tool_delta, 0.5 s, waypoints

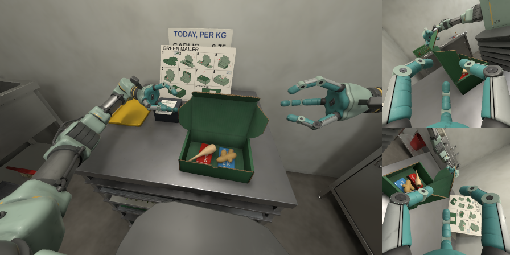R 269 208 329, -96 20 21, 9 -50 86, 60, tips 0 -38 146, 33 19 146, -32 19 146. L -75 279 446, 85 -2 -52, -52 -6 -85, 60, tips 0 38 146, 33 -19 147, -33 -19 147. Base. Head 11 41. Camera 1302, 0 66 75, 100 0 0

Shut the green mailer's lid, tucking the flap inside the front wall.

R440502502527526547500t500500500i500500500m500500500 L500500500500500500501t500500500i500499500m500500500 B500500500 E496501
